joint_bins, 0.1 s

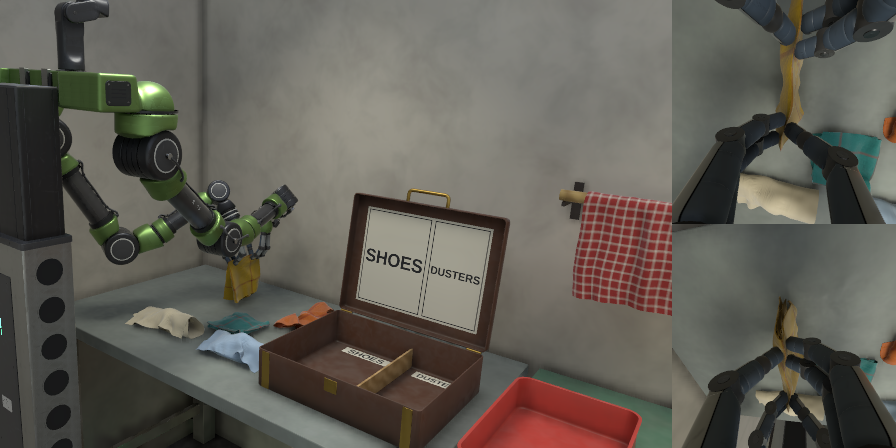R joints -8 40 67 50 -101 113, 657 -31 949, -14 15 -98, 0 -99 -15, 0, tips 0 -9 145, 12 10 146, -12 7 147. L joints -26 23 100 25 -99 121, 563 -29 947, 16 14 -98, 1 -99 -15, 0, tips 0 9 146, 12 -6 147, -12 -11 146. Torso joints 613. Base. Camera -783 -1378 1532, 80 56 -23, 58 -81 5

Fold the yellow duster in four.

128 129 131 129 125 131 0 128 128 128 128 128 128 128 128 128 128 130 130 128 124 130 0 128 128 128 128 128 128 128 128 128 121 128 128 128
